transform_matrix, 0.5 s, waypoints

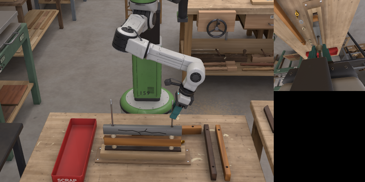R 832 149 995, 0 -39 -92, 100 0 0, 23. Base. Camera 2205 86 1967, -85 -6 -53, -6 100 -2
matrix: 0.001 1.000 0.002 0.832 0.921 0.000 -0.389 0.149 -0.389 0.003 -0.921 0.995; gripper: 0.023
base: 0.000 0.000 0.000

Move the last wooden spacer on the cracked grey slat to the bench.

matrix: 0.001 1.000 0.000 0.823 0.921 -0.001 -0.389 0.148 -0.389 0.000 -0.921 1.105; gripper: 0.000
